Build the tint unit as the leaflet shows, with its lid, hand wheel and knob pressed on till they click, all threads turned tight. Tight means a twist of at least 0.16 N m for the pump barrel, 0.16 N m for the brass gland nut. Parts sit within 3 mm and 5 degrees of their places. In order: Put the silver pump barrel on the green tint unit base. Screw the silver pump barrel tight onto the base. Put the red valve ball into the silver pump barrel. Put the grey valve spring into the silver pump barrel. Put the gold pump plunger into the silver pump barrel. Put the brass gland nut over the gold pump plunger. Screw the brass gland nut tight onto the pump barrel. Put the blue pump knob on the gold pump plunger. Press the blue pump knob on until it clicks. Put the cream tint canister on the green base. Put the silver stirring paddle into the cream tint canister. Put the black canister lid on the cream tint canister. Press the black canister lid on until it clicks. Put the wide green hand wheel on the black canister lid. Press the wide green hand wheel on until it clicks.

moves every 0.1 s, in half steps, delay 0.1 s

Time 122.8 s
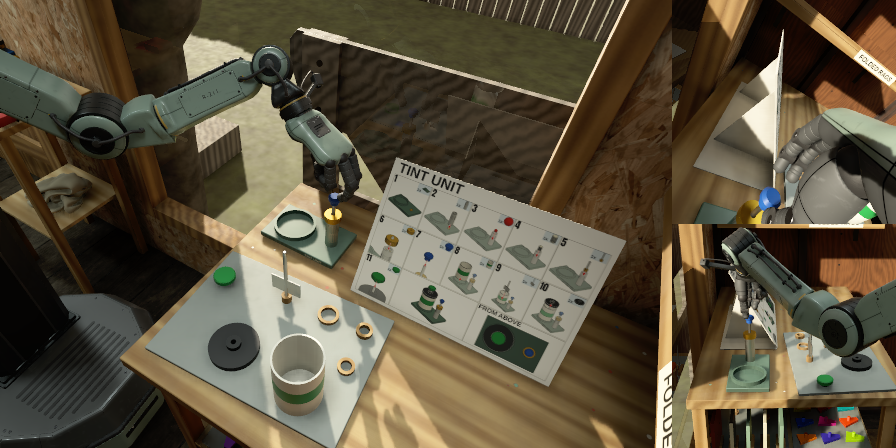C545 R511646430514599493571485431040t519526648i530586650m508585650r487548578e398620433

R490488501487500477500
hold
R502502498500500498500
Ri500499500
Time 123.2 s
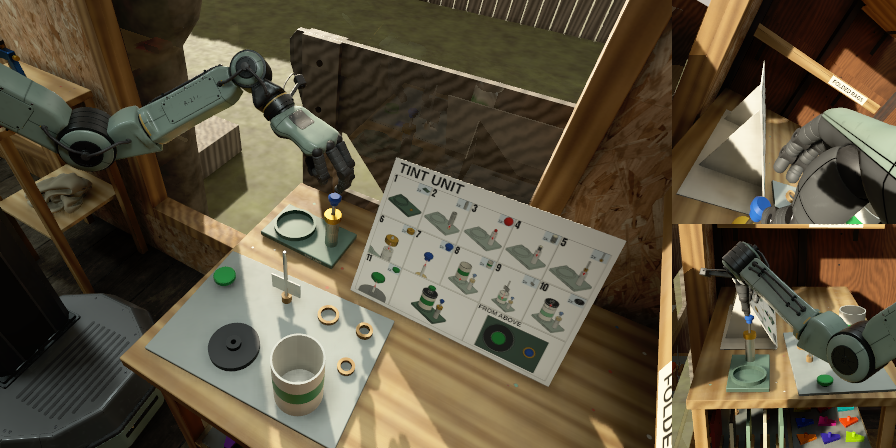C545 R509643430530594485567468433040t519527649i530586650m508585650r487548579e390627434

hold
hold
hold
Rt505502500i501505501m500501500
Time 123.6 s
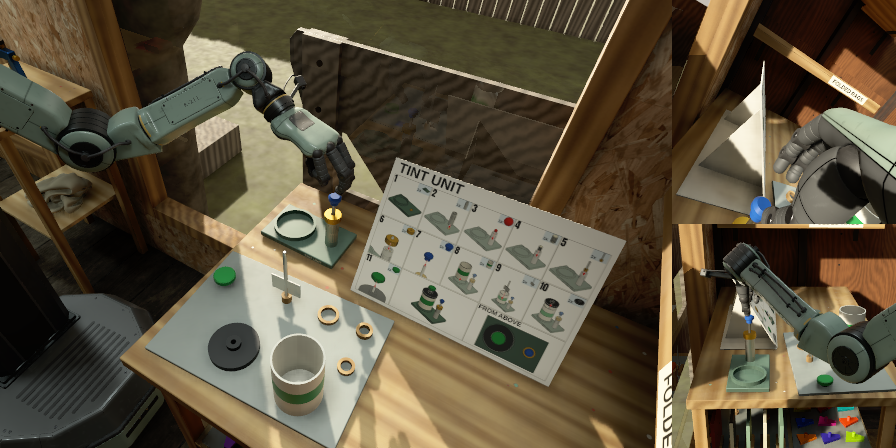C545 R510643429531594485567467433039t519527649i530585650m508585650r487548579e390627434

Rt533516498i502527500m500516504r500499508
Rt557541483i503555490m500549502r498510539
Rt555563463i503565476m498570490r494559563
Rt523571449i502553470m497569474r492611535
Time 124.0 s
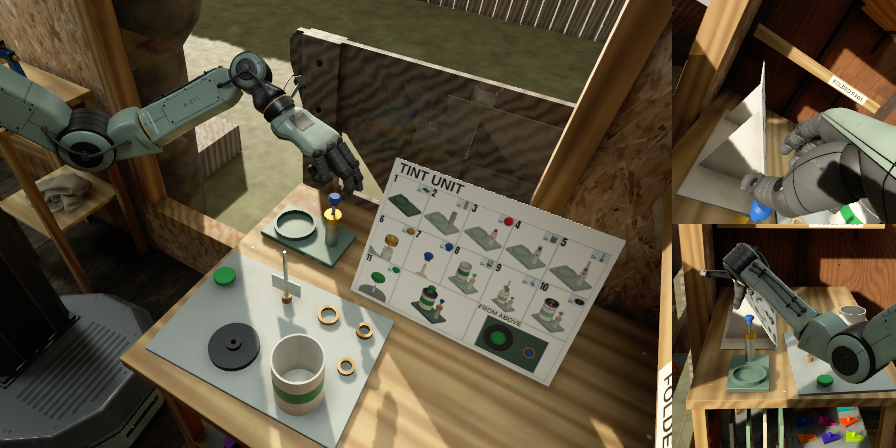C545 R510643429531594485567467433052t568554640i533629645m508621654r486551609e390627434

Rt492558456m498541478r494606496
Rt483533475i500513488m499518487
Rt490510493i498500500m500503498
Rt497492507i492474522m499475514r500493505
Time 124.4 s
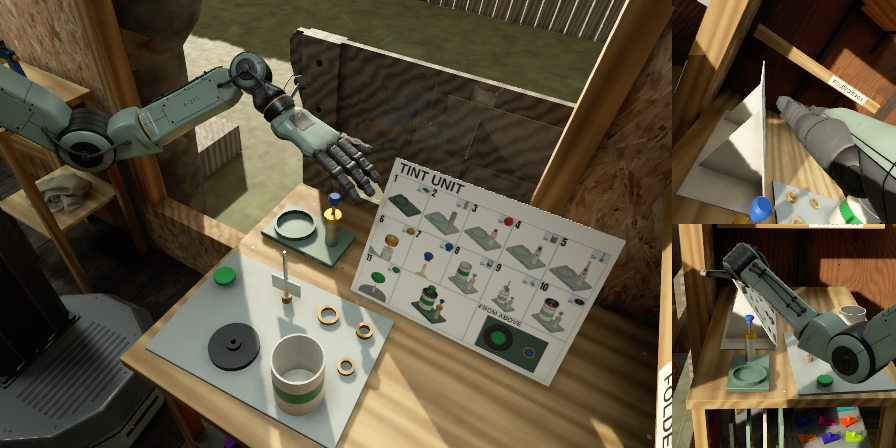C545 R510643429531594485567467433032t573623589i534670618m506677629r478667623e390627434

Rt494475515i488435535m499419518r502448521
Rt482460515i492406526m501387478r506397500
Rt467450503i497424508m503413446r508400454
Rt467457494i500459497m503463448r506443438
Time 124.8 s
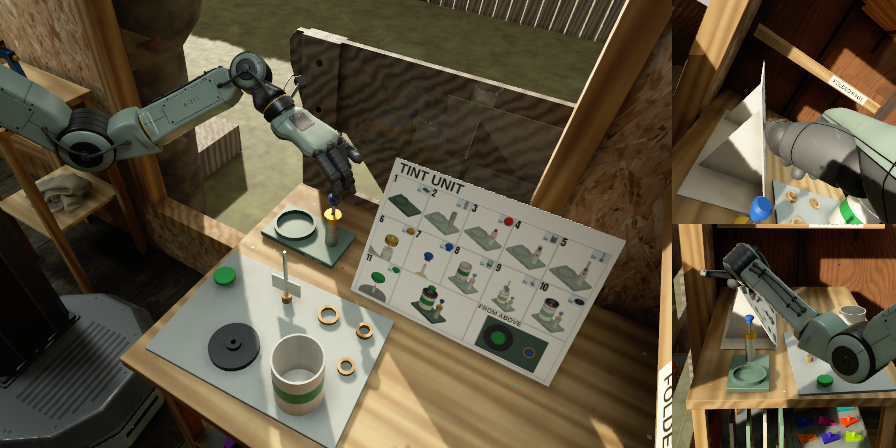C545 R510643429530594485567467433000t563599604i522605654m505589643r481605643e390627434

Rt478474493i500488497m501493476
Rt487487495i500497499m500499493
Rt491494495i499503501m500500497r500500496
R500508500t492496496i499502500
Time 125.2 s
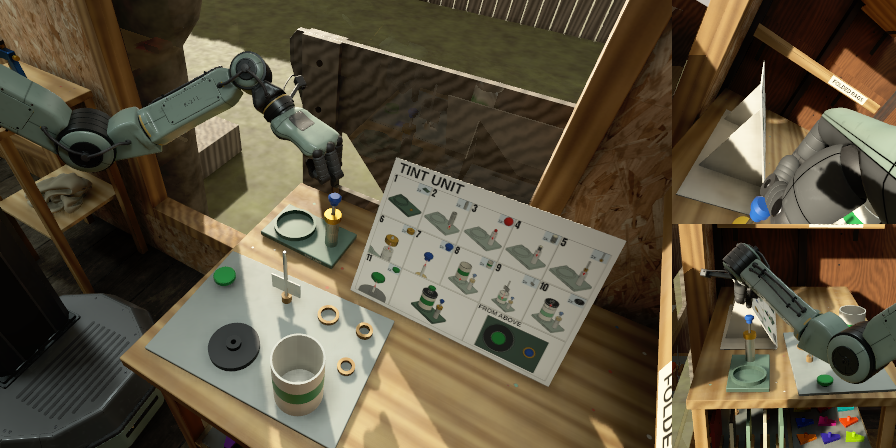C545 R510643429531594485567467433000t536555602i523559649m508552591r487548581e390627434

R500524500t497499498i500499499r500500499
R502532500t499499498i500500499
R502530498t499500498i499502500
R500524498t499501498
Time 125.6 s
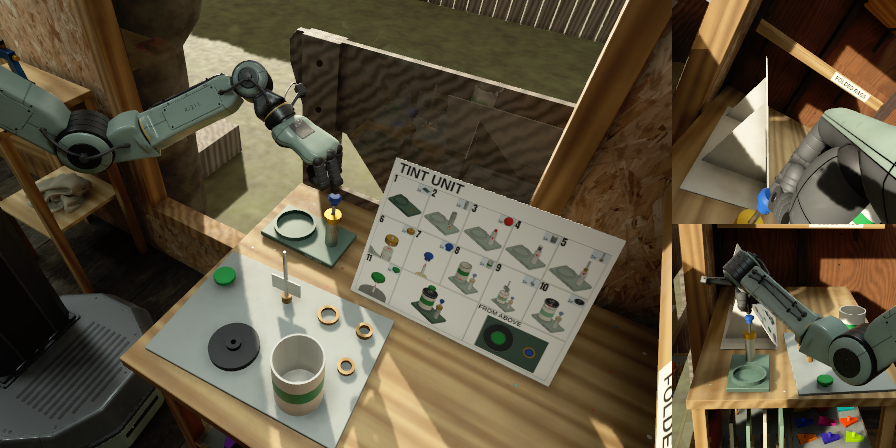C545 R510647429530594484567467433000t530551600i523556648m508552590r487548580e389628433

R500522500t499502498i499503501
R498526500t499502497
R500534500t499502497
R502538500t499502498
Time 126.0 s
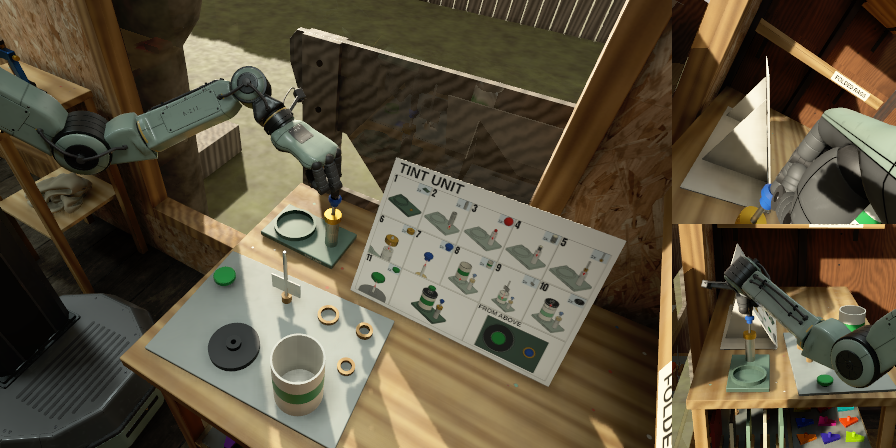C545 R510650429532593484566466433000t529552598i523558649m508552590r487548580e389629433

Rt499501499
R500536500i500499500
hold
Ri500498499
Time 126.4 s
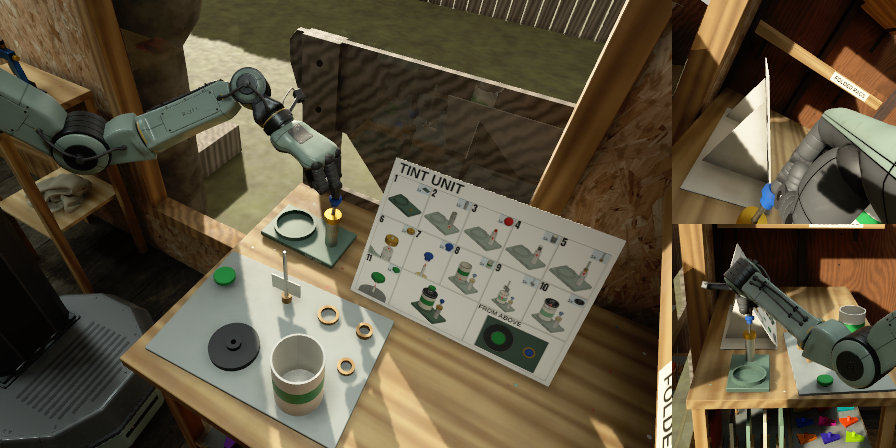C545 R510650429533593484566465433000t528553596i523560650m508552589r487548580e388629433

R502530498i501497499
R502518498
R502510500i501496499
R502504500i500498499
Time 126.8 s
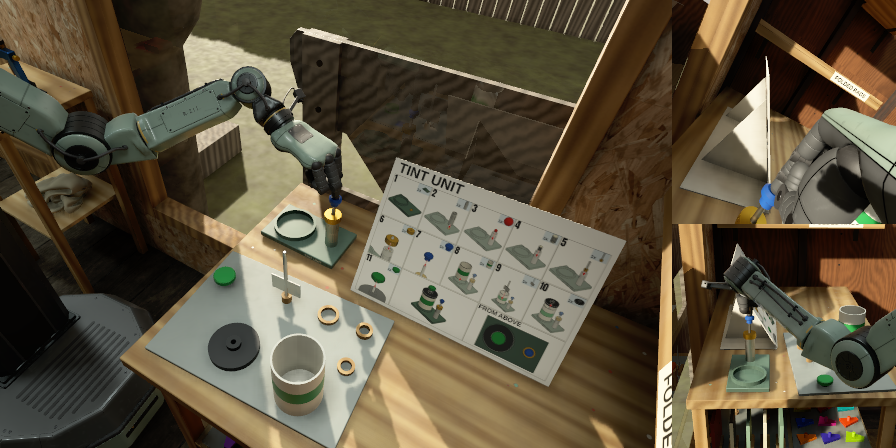C545 R510650429532593484566466433000t528553596i523560650m508552589r487548580e388629433

R498502500i500496499
R496502502
R496502504
R496502504
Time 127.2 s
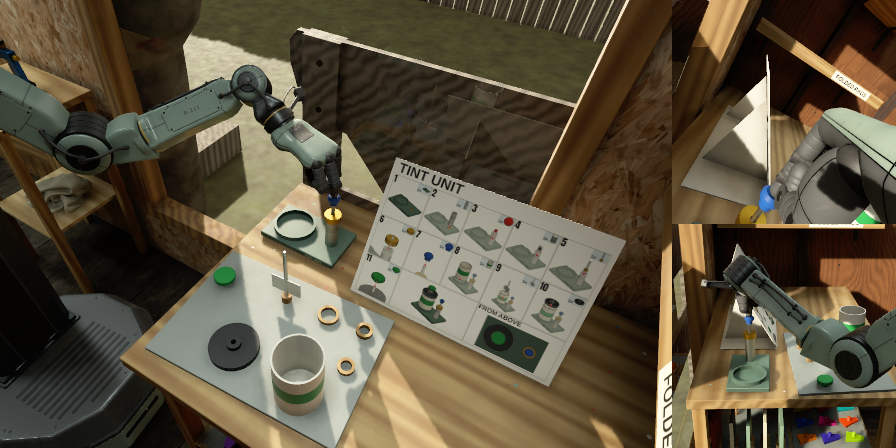C545 R509649429531594484567467433000t528553597i523556649m508552589r487548580e389629433

hold
R498500500i500499500
R498490500
R500476500i500499500
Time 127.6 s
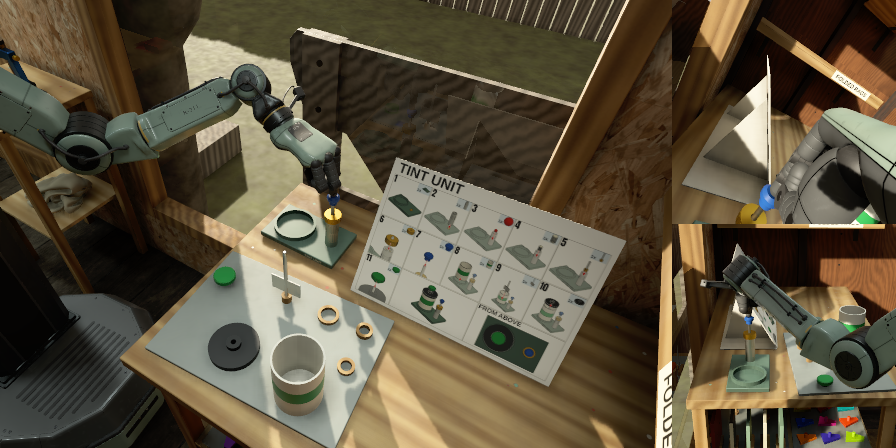C545 R509649430531594484567467433000t528553596i523557649m508552589r487548580e388629434

R500468500i500501500
R500472500
R500482500
R500492500
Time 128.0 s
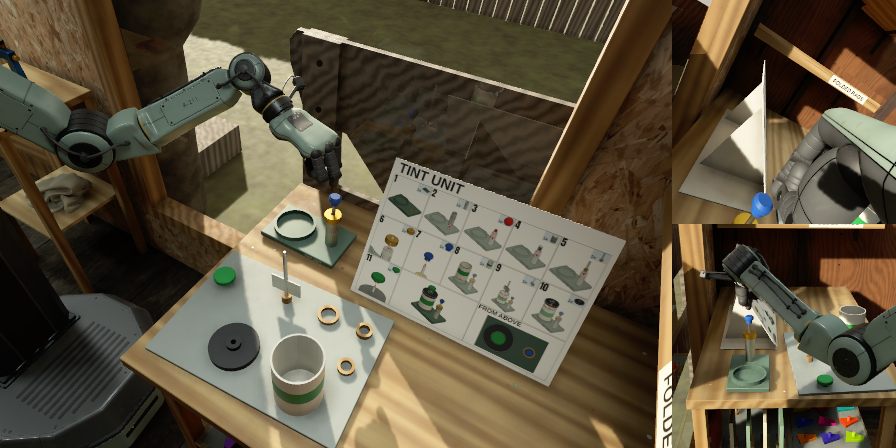C545 R509643430531594485567467433000t528553596i523557648m508552589r487548580e390628434

hold
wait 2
Rt500501503i499504502m500500501
Rt498498521i499521505m499501514
Rt495478545i500544505m498514538
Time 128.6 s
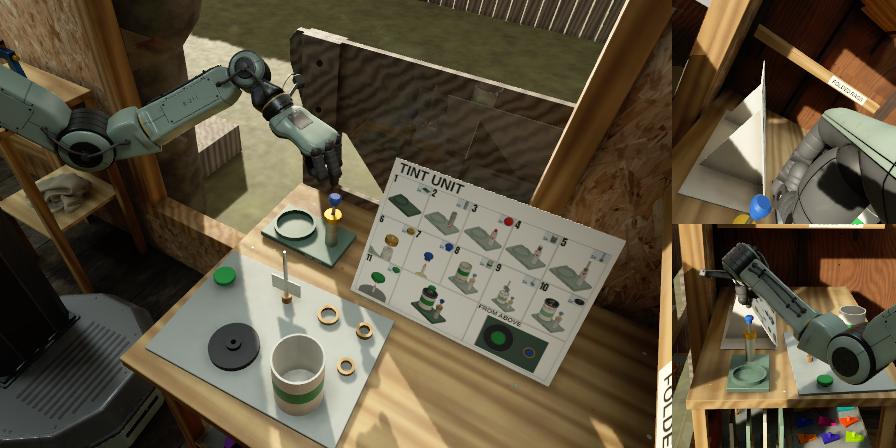C545 R509643430531594485567467433000t528553599i523560650m508552591r487548580e390628434

Rt494451546i505550501m499549553
Rt494440527i505538497m501563541
Ri507525495m502549519
Rm502529503
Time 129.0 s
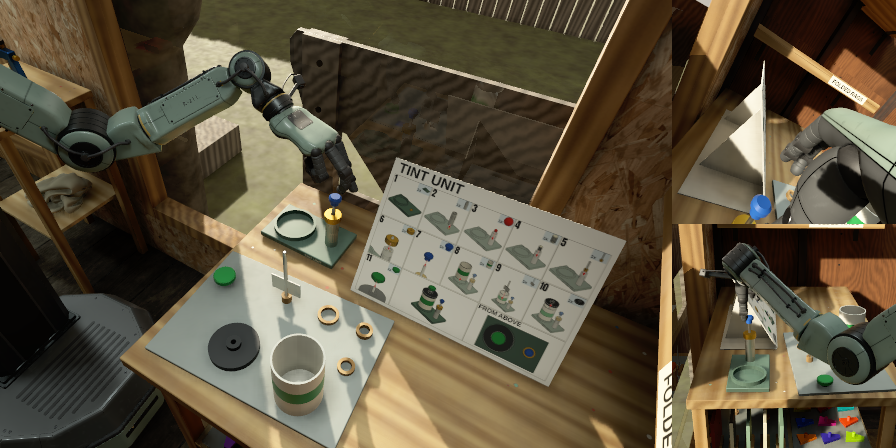C545 R509643430531594485567467433076t521508649i526610653m506597647r487548580e390628434

Rt500493499
Rt500496499
hold
R500496496t500504501i500499500m500498500
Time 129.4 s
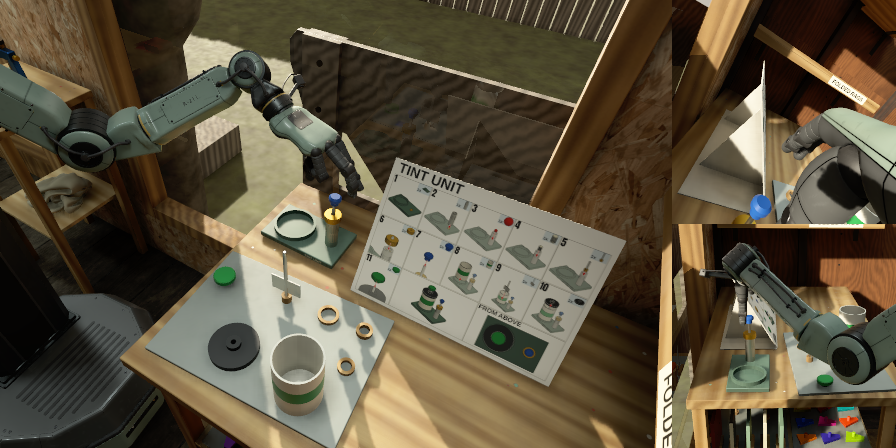C545 R509643430531594485567467433115t519487648i530623650m508625650r487548580e390628434

R498484484500496502500t500505501i500497500m500495500
R496474464500490504500
R493480432502482504500t500505501i501503499m500499500
R489490405505476506500t500513503i500501500m500496501r500500497
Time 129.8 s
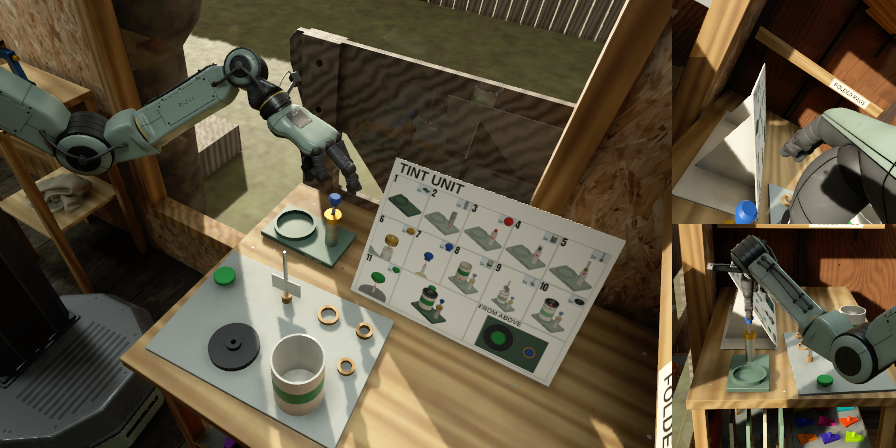C545 R508639425530595486571469437107t520492649i530615652m508621650r487548580e390628432

R488498389503470510500t500499500i501505498m500499500r500500501
R487504385503464512500t500503500m500498500r499500500
R487508385503460512500t500509501i501500500m500495500r500501498
R487510385502458514500t500518502i500497501m500491500r500500496
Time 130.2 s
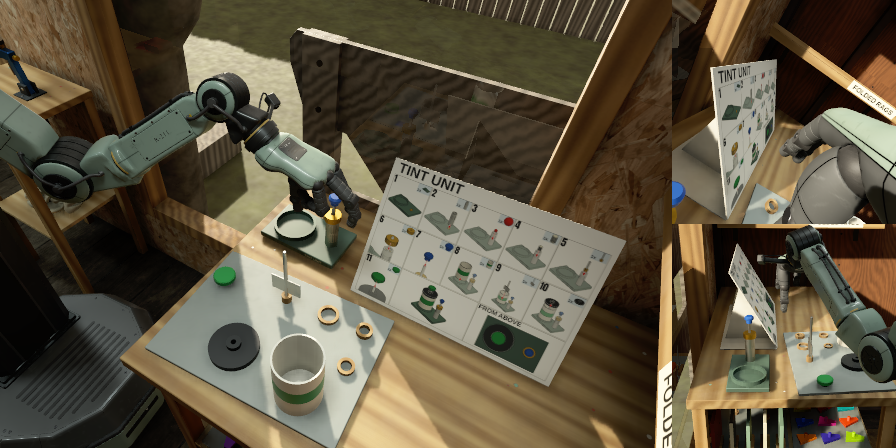C545 R505639400524597496587476456100t519498650i531616652m508619650r486548579e388632416

R487510385500458514500t500492499i500504498m500502500r500500502
R487512387500456514500
R487512387500456514500r500500503
R488514389497458512500
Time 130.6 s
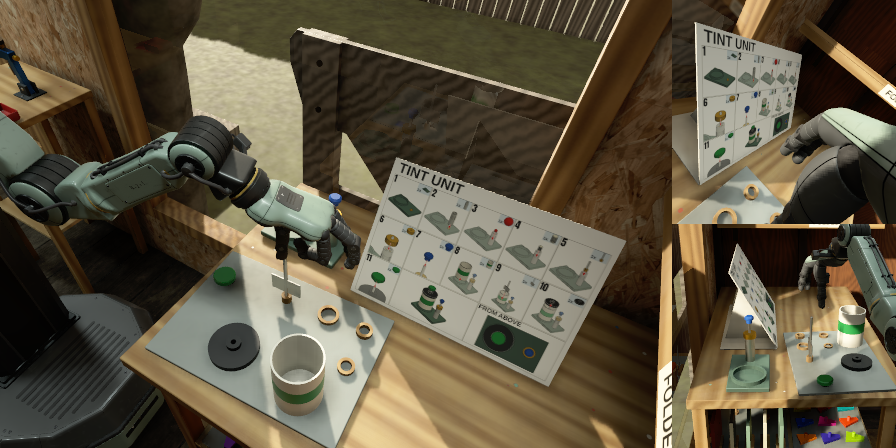C545 R502642375514599502598487488104t519495650i531618651m508619650r486549580e389628397

R488516389495462511500
R488520391495466511500
R489524401497470508500
R491530417497478506500
